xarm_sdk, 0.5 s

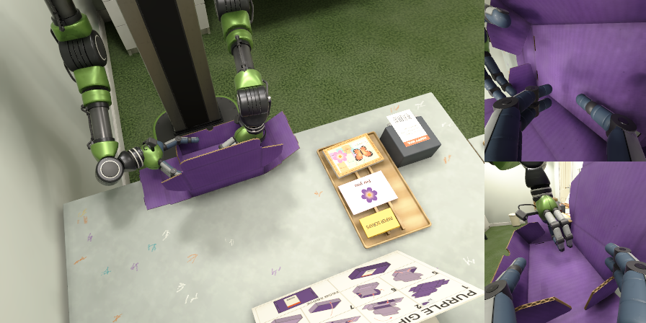R 470 -33 77, 31 92 -23, 95 -30 9, 120, tips 0 -69 146, 12 68 147, -12 68 147. L 497 72 34, 19 -67 -72, 0 73 -68, 36, tips 0 25 145, 12 -28 146, -12 -27 146. Base. Camera 1008 31 974, -47 7 -88, 29 95 -8
right.set_servo_cartesian([470.3, -32.8, 77.3, 158.7, -75.6, 93.2])
right.set_gripper_position(810)
right.move_thumb(0.0, -69.3, 145.6)
right.move_index(11.5, 67.7, 146.9)
right.move_middle(-11.5, 68.5, 146.6)
left.set_servo_cartesian([497.0, 71.9, 33.5, -136.5, 7.7, -172.5])
left.set_gripper_position(240)
left.move_thumb(0.0, 25.0, 144.9)
left.move_index(11.5, -27.7, 146.5)
left.move_middle(-11.5, -27.5, 146.3)
base.move(0.0, 0.0, 0.0)

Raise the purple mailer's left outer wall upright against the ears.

right.set_servo_cartesian([469.9, -33.3, 74.7, 158.4, -75.7, 93.4])
right.set_gripper_position(726)
right.move_thumb(0.0, -60.3, 145.6)
right.move_index(11.5, 59.7, 147.0)
right.move_middle(-11.5, 58.4, 146.4)
left.set_servo_cartesian([495.7, 70.7, 26.6, -136.3, 7.3, -172.6])
left.set_gripper_position(404)
left.move_thumb(0.0, 50.0, 147.0)
left.move_index(11.5, -28.4, 146.8)
left.move_middle(-11.5, -27.9, 146.4)
base.move(-0.1, 0.0, 0.0)
